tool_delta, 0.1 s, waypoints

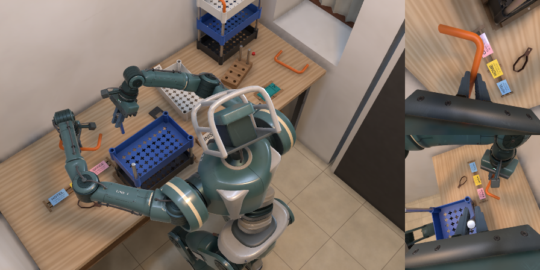R -305 1283 892, -39 87 -30, -61 -1 79, 13. L -488 1465 890, 1 100 0, -1 0 -100, 13. Base. Camera 2317, 1 84 55, 100 -1 0

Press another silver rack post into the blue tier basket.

R540485519500500499487 L500500500500499501487 B500500500
